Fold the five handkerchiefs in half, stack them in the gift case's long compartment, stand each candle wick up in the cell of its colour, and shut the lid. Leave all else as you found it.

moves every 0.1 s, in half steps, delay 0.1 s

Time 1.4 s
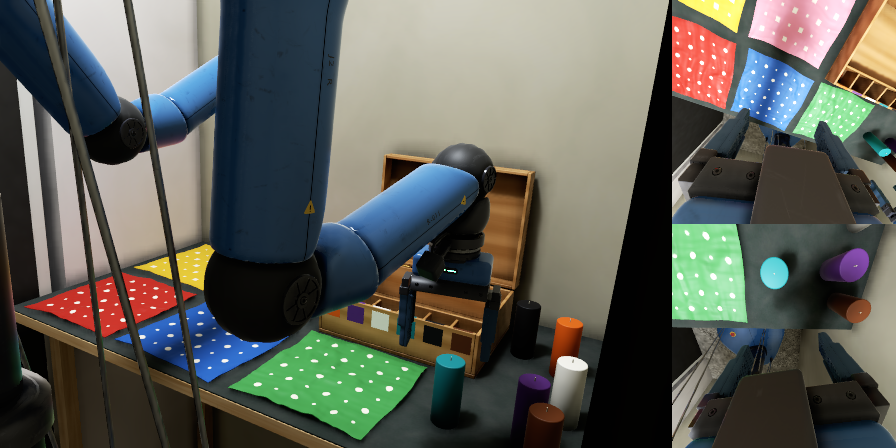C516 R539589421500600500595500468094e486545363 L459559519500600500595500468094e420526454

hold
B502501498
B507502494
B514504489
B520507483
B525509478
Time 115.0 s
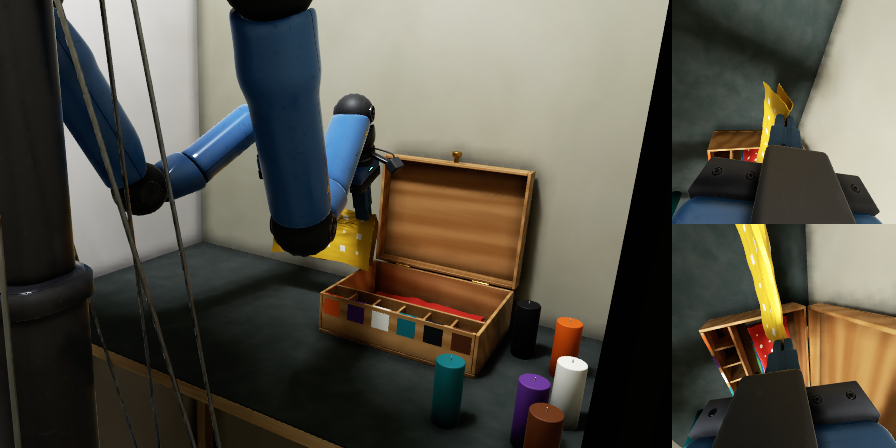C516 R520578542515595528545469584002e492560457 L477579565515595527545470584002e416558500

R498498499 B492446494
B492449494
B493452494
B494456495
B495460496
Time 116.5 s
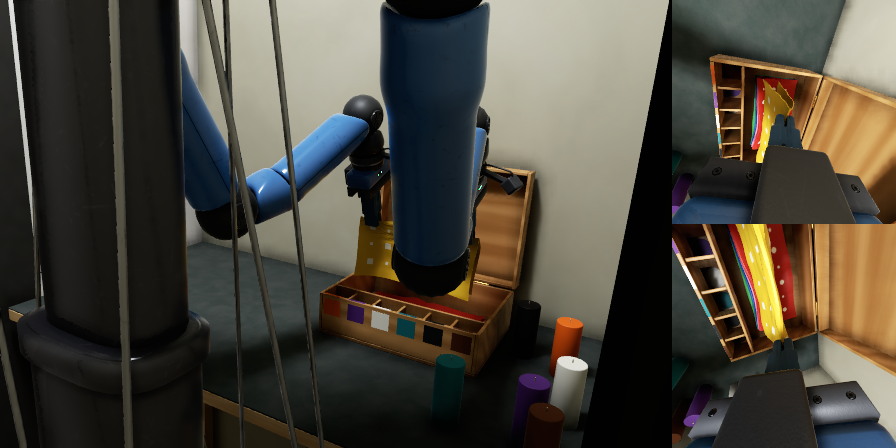C516 R564578508516595527548469582002e532560425 L522579533516595526548470582002e458558471

hold
hold
hold
hold
hold
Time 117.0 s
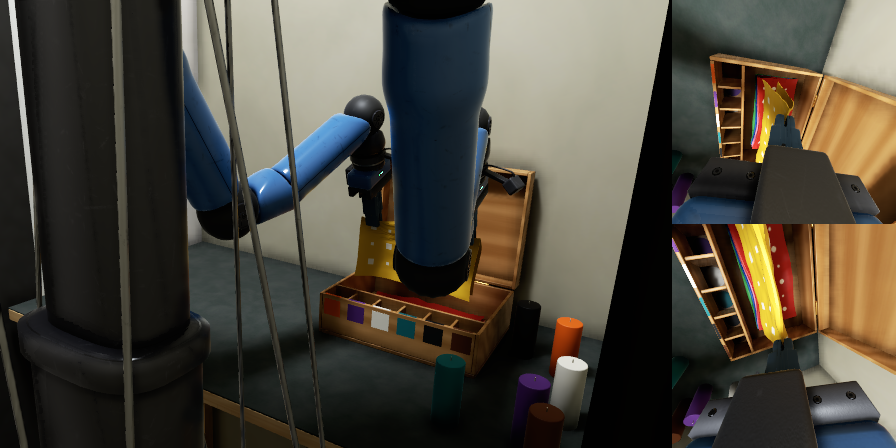C516 R565578508516595527548469582002e533560425 L522578533516595526548470582002e458558471

hold
R502500501 L502498501
R510500510 L510500510
R518500522501500498500 L518500522501500498500
R527504537 L527502537504500498500
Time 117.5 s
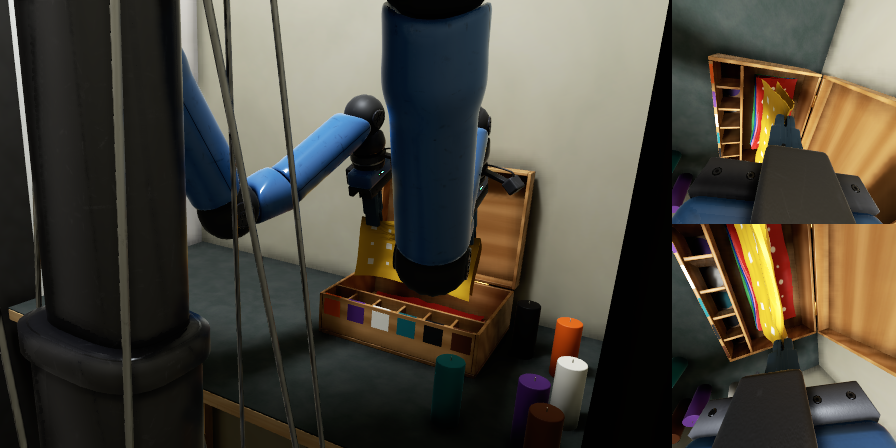C516 R565578509516595527548468582002e533559426 L523578534516595526548470582002e459557471

R534506547504500498500 L534508545
R535510546 L535510546504500498500
R532514543 L532512543
R529518541502500497500 L527518540504500498500
R524526537 L524528537
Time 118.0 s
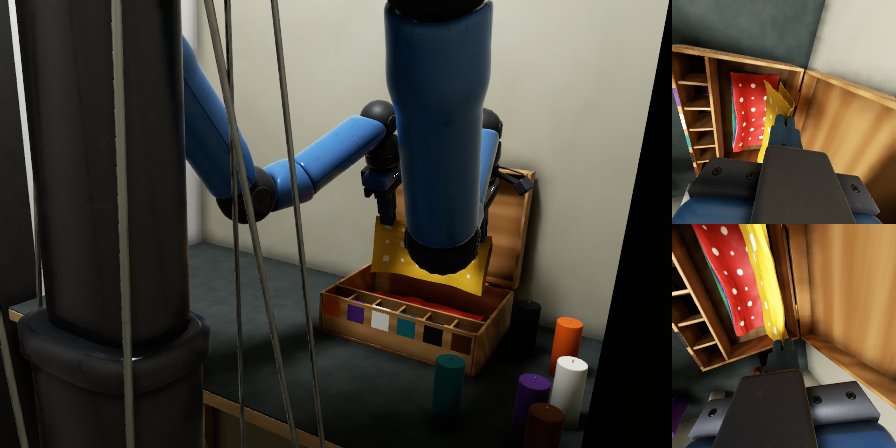C516 R574581520516594529548467582002e537554434 L532581545517594529548467581002e465552478

R521538532504500498500 L520538533504500498500
R517546526 L516546528
R512552520 L512552520501500498500
R507552513 L508552512
R503544505 L503544505
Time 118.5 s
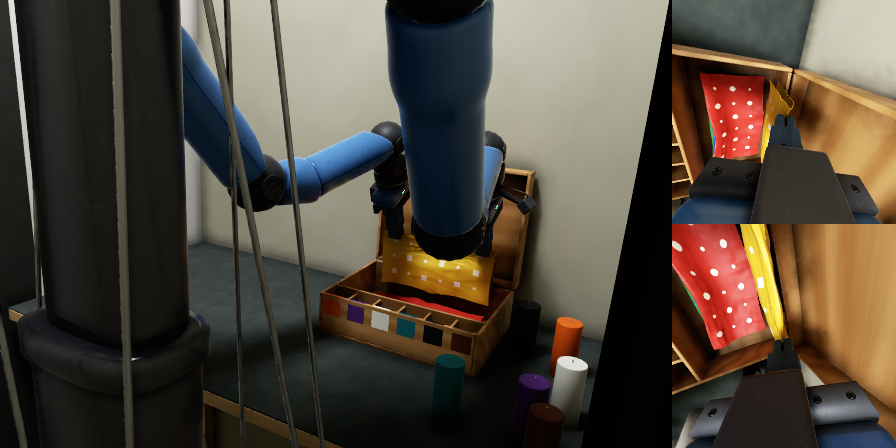C516 R579592529518594530547465581002e540551438 L537592554517594530547465581002e468548482

R500532500 L500532503
R498516499 L500516500
L498504499
hold
R500500500
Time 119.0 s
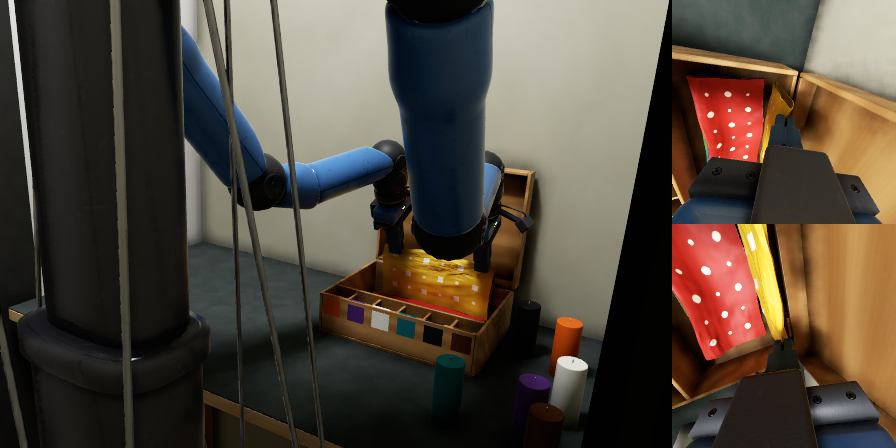C516 R580600530518593531547465581002e540551438 L538600555518594531547465581002e469548482

hold
hold
hold
hold
hold
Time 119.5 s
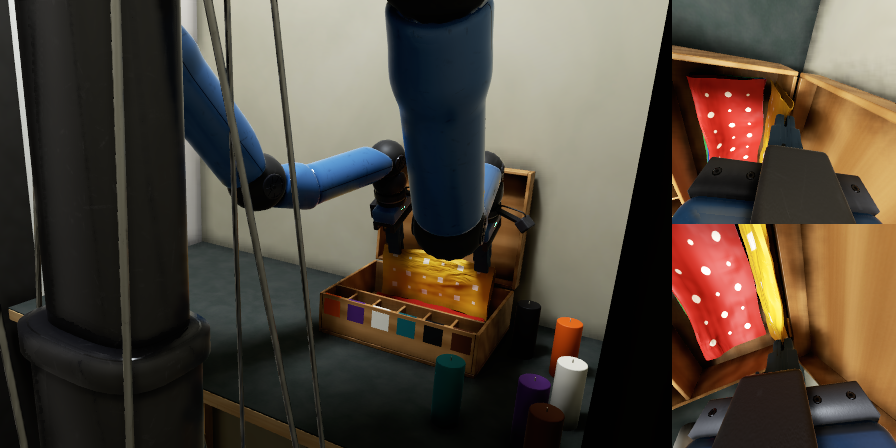C516 R580600530518594531547465581002e540551438 L538600555518594531547465581002e468548482

hold
hold
hold
hold
hold
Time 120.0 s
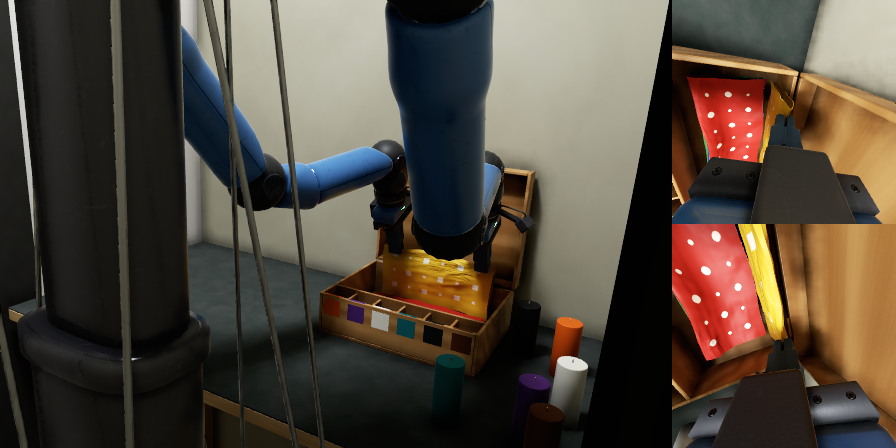C516 R580600530518594531547465581002e540551438 L538600555518594531547465581002e468548482

hold
R496500492499500502500 L495500493499500502500
R491502485496500502500 L491502485496500502500
R487506477493500502500 L487506477495500503500
R484508472492500504500 L481510472493500505500
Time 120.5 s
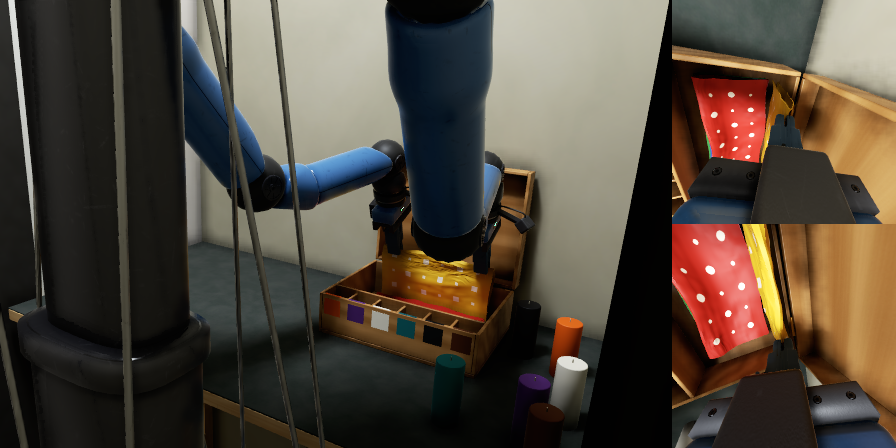C516 R579600528517594529547466581002e540552437 L537600553517594529547466581002e468549482

R482512471493500505500 L481514469492500504500
R482516471492500504500 L482516471492500504500
R484518472491500505500 L484518472491500505500
R484520472491500505500 L486520473491500505500
R486520473491500505500 L484520475492500507500
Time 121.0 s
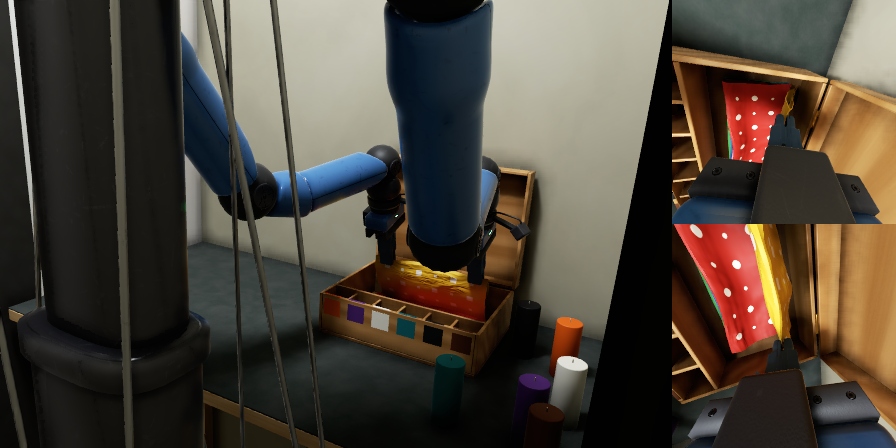C516 R574604521513597522549475584002e538554434 L532604545513597522549474583002e465552479

R484520475491500505500 L484520475492500507500
R484522475491500505500 L484522475491500505500
R484524475491500505500 L484524475491500505500
R486524476491500505500 L486524476491500505500
R486524476491500505500 L486524476491500505500
